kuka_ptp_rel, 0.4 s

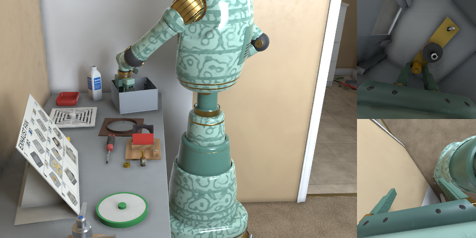R joints -49 1 -2 123 134 108 151, 12 -276 799, -29 -20 -94, -1 98 -21, 110. L joints 49 3 -79 61 70 -90 149, 435 9 819, 6 3 -100, -88 48 -4, 32. Torso joints 450. Base. Camera -426 1743 1579, 28 -87 -41, -95 -32 2

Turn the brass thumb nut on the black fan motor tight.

L: PTP_REL {A1 0.30, A2 -0.11, A3 -0.56, A4 -0.30, A5 0.39, A6 0.21, A7 -5.10}
L: GRIP(21.1)
